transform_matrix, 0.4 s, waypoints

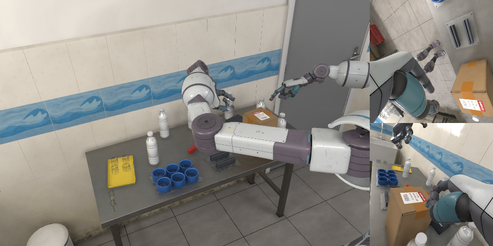R 674 -202 1097, 1 36 -93, 70 66 26, 0, tips 44 96 117, 40 136 150, 8 50 80. L 712 152 1192, -19 -90 -40, 52 -44 73, 8, tips 22 -38 153, 23 -78 155, 9 -54 93. Base. Camera -314 980 1942, 74 -39 -55, -50 -86 -5
right matrix: -0.712 0.702 0.008 0.674 0.657 0.664 0.357 -0.202 0.245 0.259 -0.934 1.097; gripper: 0.000; thumb: 0.044 0.096 0.117; index: 0.040 0.136 0.150; middle: 0.008 0.050 0.080
left matrix: 0.831 0.524 -0.189 0.712 0.072 -0.437 -0.897 0.152 -0.552 0.731 -0.400 1.192; gripper: 0.008; thumb: 0.022 -0.038 0.153; index: 0.023 -0.078 0.155; middle: 0.009 -0.054 0.093
base: 0.000 0.000 0.000

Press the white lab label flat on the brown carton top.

right matrix: -0.707 0.707 0.004 0.652 0.661 0.659 0.358 -0.244 0.251 0.256 -0.934 1.122; thumb: 0.045 0.096 0.117; middle: 0.008 0.049 0.081
left matrix: 0.831 0.524 -0.189 0.712 0.072 -0.437 -0.897 0.152 -0.552 0.731 -0.400 1.191
